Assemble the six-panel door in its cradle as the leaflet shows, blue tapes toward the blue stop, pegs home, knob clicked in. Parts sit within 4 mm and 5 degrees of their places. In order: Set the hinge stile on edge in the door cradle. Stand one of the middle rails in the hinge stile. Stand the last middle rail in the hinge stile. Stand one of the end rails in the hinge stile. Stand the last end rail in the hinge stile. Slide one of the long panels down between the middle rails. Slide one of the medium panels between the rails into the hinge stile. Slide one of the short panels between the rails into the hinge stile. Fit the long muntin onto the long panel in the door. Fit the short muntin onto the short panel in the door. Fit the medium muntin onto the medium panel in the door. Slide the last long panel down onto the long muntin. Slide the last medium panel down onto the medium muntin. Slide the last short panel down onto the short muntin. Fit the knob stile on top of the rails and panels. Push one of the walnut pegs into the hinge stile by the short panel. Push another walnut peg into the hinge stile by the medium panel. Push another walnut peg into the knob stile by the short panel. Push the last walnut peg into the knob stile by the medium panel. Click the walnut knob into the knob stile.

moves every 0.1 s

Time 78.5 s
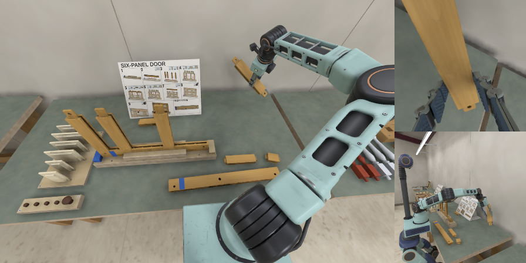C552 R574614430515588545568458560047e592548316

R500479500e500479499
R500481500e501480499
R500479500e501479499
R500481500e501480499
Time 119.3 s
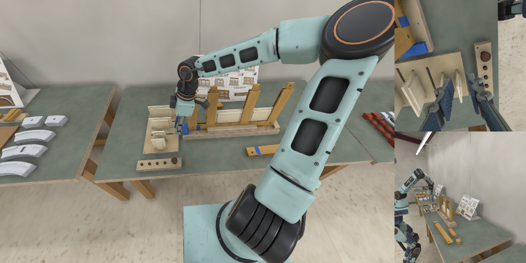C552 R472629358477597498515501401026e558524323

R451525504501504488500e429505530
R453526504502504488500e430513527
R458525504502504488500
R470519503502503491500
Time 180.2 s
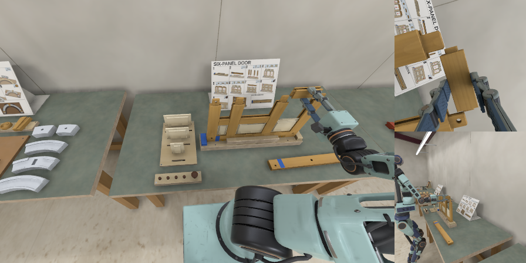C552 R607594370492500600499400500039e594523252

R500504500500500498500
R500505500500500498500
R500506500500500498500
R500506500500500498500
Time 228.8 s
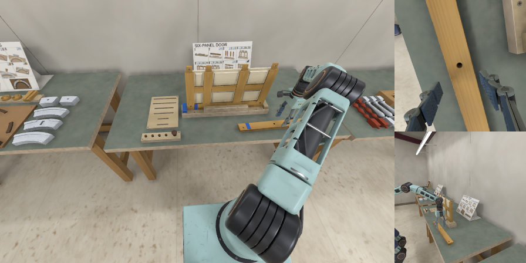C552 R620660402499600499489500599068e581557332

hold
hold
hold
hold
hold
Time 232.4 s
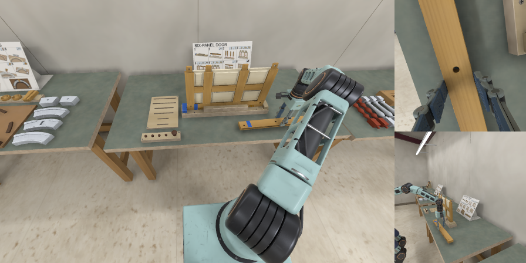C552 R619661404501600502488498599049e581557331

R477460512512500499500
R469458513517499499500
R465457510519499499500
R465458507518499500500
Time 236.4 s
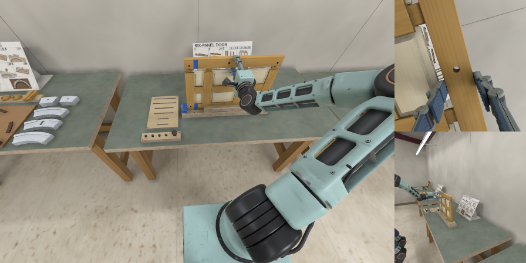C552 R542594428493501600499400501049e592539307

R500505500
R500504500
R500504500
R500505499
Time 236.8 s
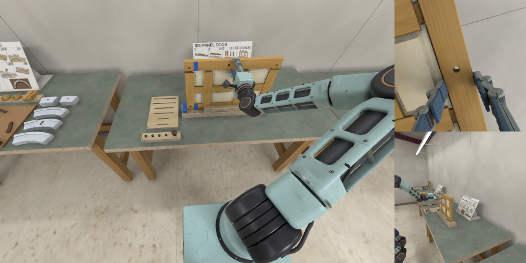C552 R542597428493501600499400501049e593541308

R500504500
R500504500
R500503500
hold
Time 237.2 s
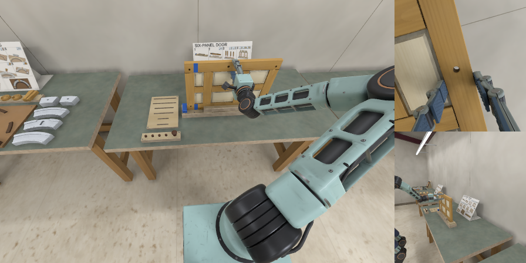C552 R542598428493501600499400501049e594542309

hold
R500500500500500500510
R500499500500500500508
hold
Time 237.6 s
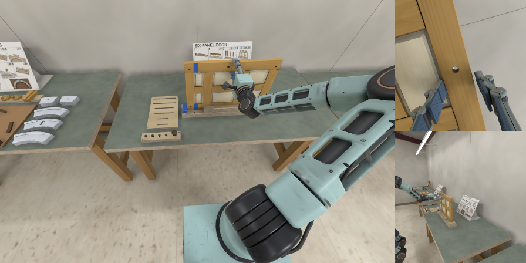C552 R542598428493500600499400500057e593542309

R500500498
R500499491
R501499482
R501500478499501501500
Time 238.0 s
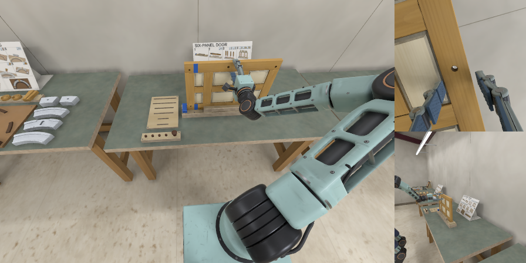C552 R542598426493501600499400501057e594541307

R500500480496503503466
R497500485493506506500
R493502489490509509500
R489504491488510510500
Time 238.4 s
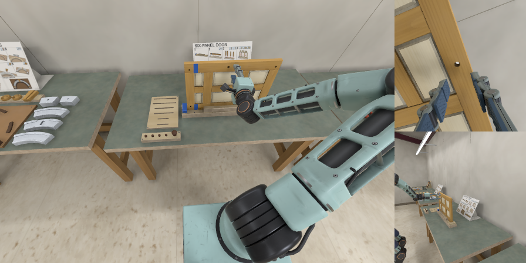C552 R541598418499508600506401508041e591534304

R486505491488511510500
R484506490488511510500
R481508490488511511500
R480509490489511511500
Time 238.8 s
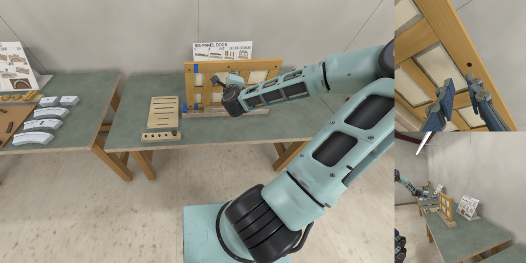C552 R534601413513528595527407524023e581526307

R478510490489512510500
R477510490488511510500
R475511490489511510500e482499516
R474512489489512510500e482504520
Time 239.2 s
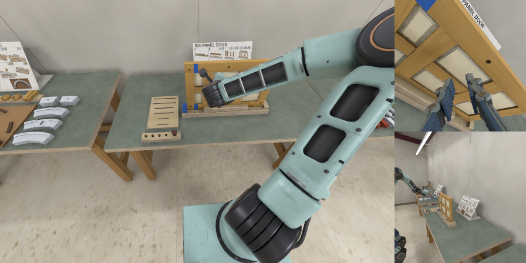C552 R524605408523546586545417532023e572524314

R472513489489512511500
R472513489489512511500
R471513489489512510500
R470514490490512510500
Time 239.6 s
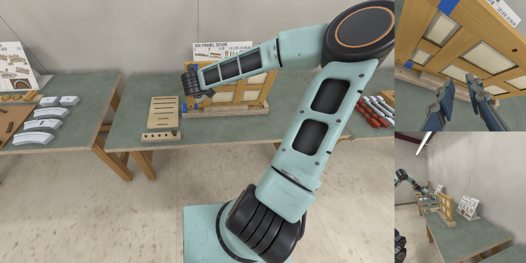C552 R511610404529563572564431535023e563526323

R469515489490513510500e480515524
R469515489490513509500e480517524
R467515490489512510500e478517523
R466516490490512510500e478517521
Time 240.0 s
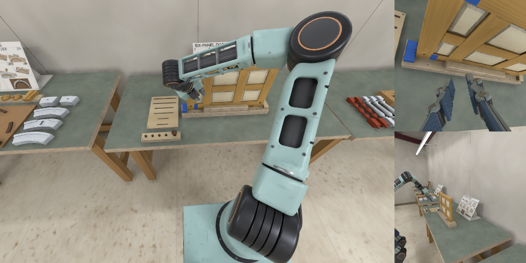C552 R497617399531578555579447530023e554533333

R466516489490513509500e477518520
R466517489490513509500e476520519
R465517490490513509500e477520517
R465518490490513509500e477521516
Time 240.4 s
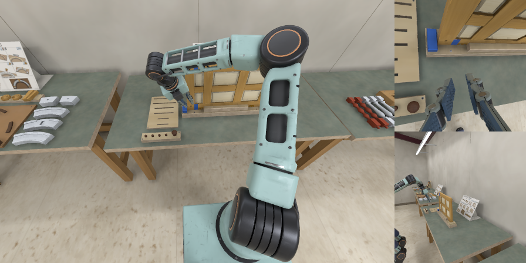C552 R482624394528589537590463520023e543541341

R464518490490513509500e477521515
R465518490490513509500e478522513
R465519490490513509500e478523512
R464520490490513509500e478524511
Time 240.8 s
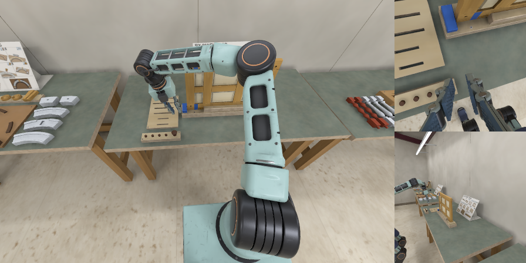C552 R467632390522596517597477506023e532551347

R463520490490513508500e478524509
R463520490490513508500
R463521490490513509500
R464522491490513509500
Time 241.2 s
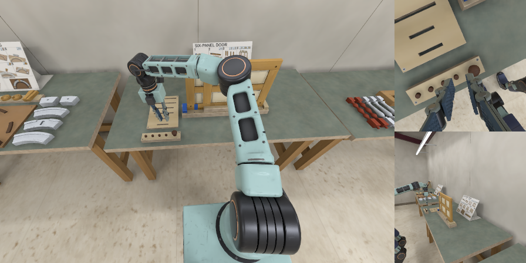C552 R451641385511599498599488489023e522562351

R463522491489513508500
R463523491489513508500
R464524491489512508500
R467523492490512508500
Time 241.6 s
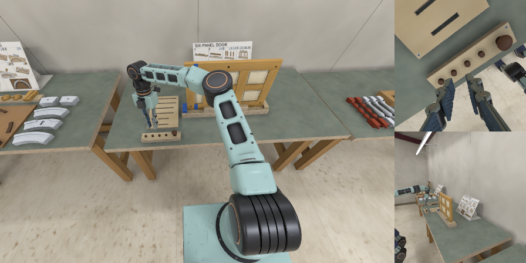C552 R437650382499598482596495473023e512574351

R469523493491511508500
R477517495493509506500
R485511497495506504500
hold
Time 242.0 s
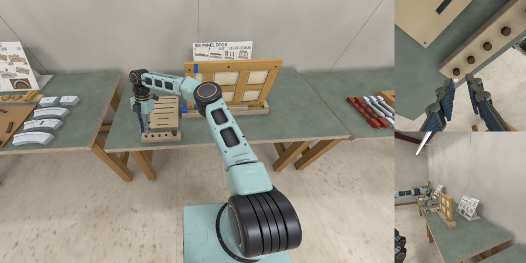C552 R424659379486594469591500458023e506583351

R498502500
R500500500
hold
hold
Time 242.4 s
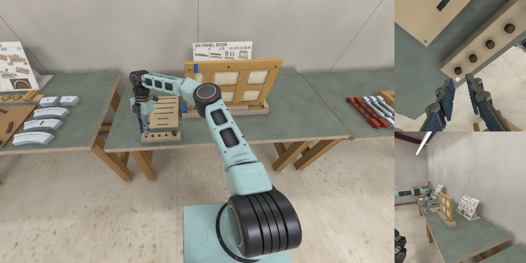C552 R424659379485594469591500458023e506583351

R500504500
R500509500
R500514500
R500514500
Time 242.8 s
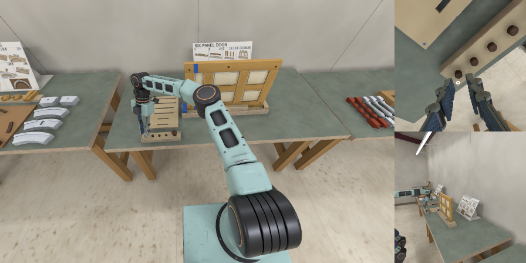C552 R424662379485594469591500458023e505585351

R500511500
R500507500
hold
hold
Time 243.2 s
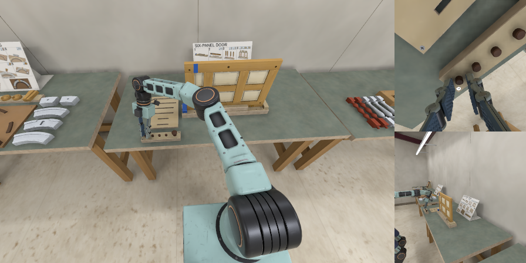C552 R424666379485594469591500458023e505587351

R500500500500500500477
hold
hold
hold
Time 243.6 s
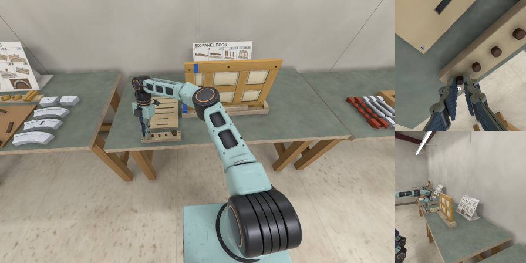C552 R424666379485594469591500458013e505587351

hold
hold
hold
hold
R500493500
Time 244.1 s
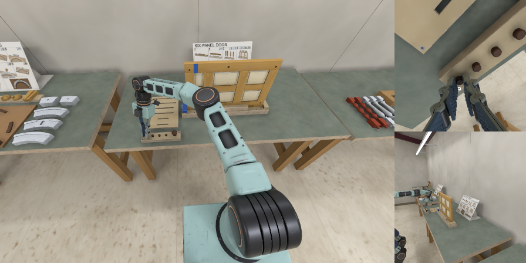C552 R424666379485594469591500458012e505587351

R500486500e503496501
R501482501501500500500
R502482502502499499500
R508483507506498498500
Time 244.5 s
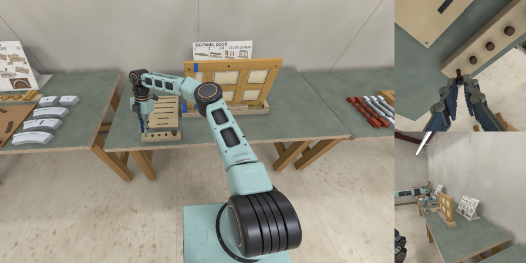C552 R424657380486595472591501459012e506582351

R514486511511496497500
R519488514514495496500
R521489514516495496500
R523491513517496496500
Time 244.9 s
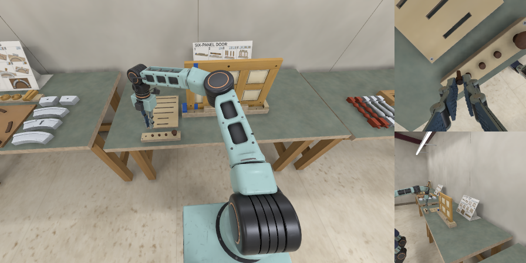C552 R433652385493600493594504466012e514572352

R524491513518496495500
R525493512518496495500e524475497
R525494511518496496500e523477497
R526495510518496496500e521477495
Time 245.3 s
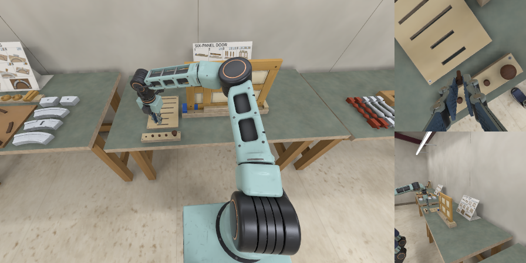C552 R444650390499598520596507473012e524562351

R525497510518496496500
R526498510518497496500
R526498510518497497500
R527499509518497497500
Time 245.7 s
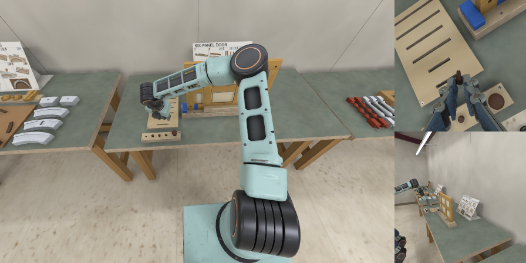C552 R455649395502588547598508480012e532552348

R527501509518497497500e512489495
R527502510518496497500
R528503511518496497500
R527505510518495497500
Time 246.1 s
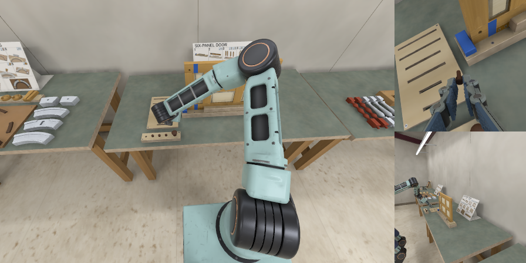C552 R467651399502573569599509488012e537549346

R527506511518495497500
R527508511518495497500
R527510512518495496500
R527513514518494496500
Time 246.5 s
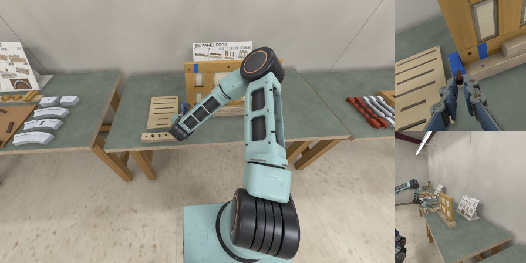C552 R479655404499552586600505498012e540554347

R525514515517493496500
R521515516514494496500
R514513517510496497500
R507508517505498498500
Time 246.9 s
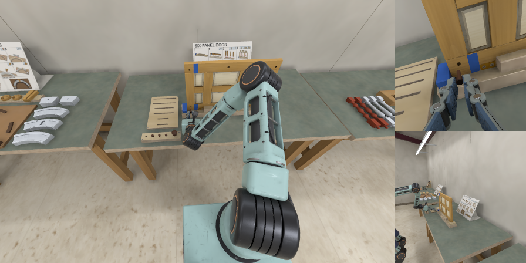C552 R488661411494535593600499507012e543564350

R502503516
R500500509500500500500
hold
hold
hold
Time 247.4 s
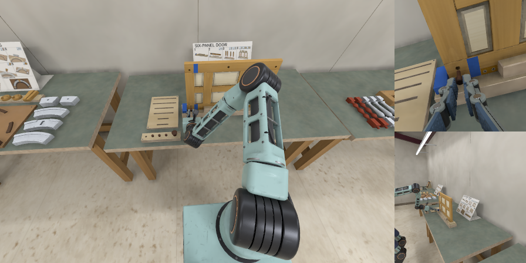C552 R488661415494535594600499507012e543565350

R500500501
R500500502
R500500503
R500499504
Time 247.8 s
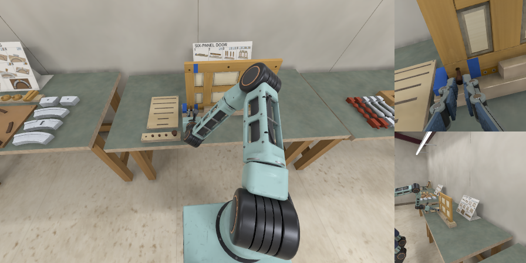C552 R488661415494535594600499507012e543565350

R500499505
R500500506
R500500506
R499500505
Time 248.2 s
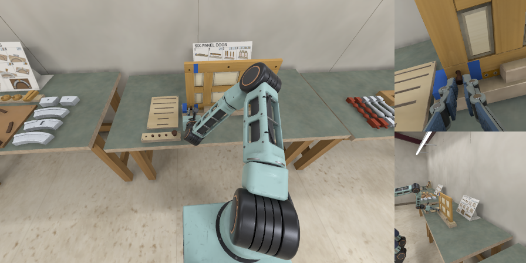C552 R487661418494535593600499507012e543565350

R500500506
R500500507
R500500506
R500500506
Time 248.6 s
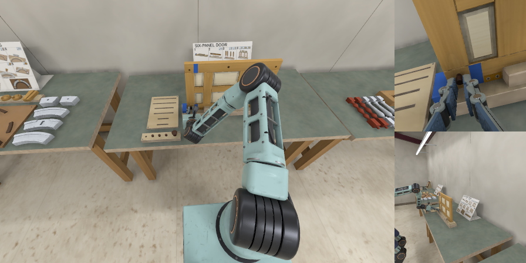C552 R487661421494535594600499507012e543566350

R500500505
R500500505
R500500506
hold
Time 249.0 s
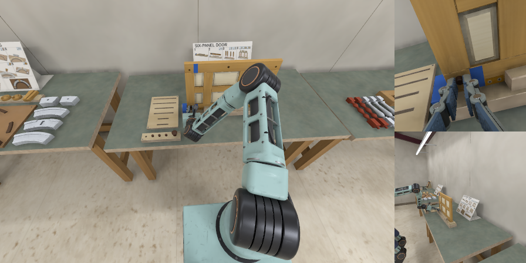C552 R487661423494535594600499507012e543566351

hold
hold
hold
hold
R500500501500500500510
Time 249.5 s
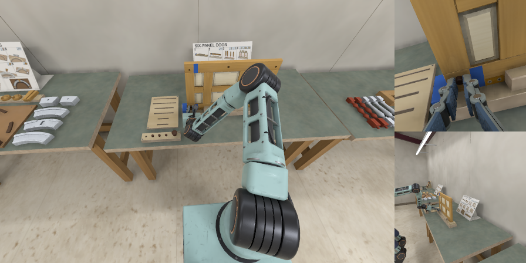C552 R487661423494535594600499507012e543566351

R500500501500500500508
hold
hold
R500499496
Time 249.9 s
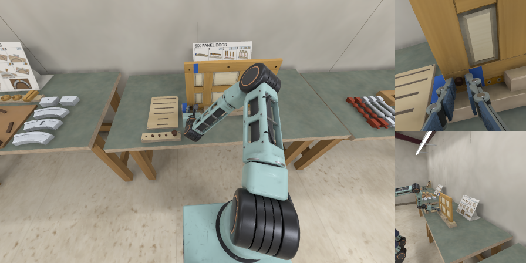C552 R487660423494535594600499507020e543566350

R500496488
R499493480
R494493476498501501500
R486494476493503501503
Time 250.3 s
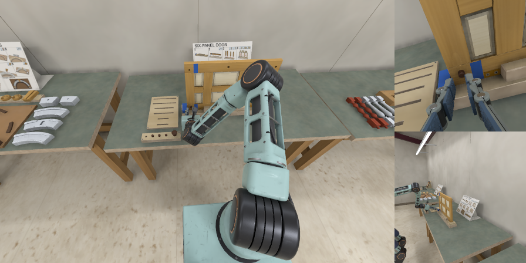C552 R486658414494537593600501506021e543563350

R474496477488504501500
R468497479484505501500
R468497483482506502500
R472497487482506503500
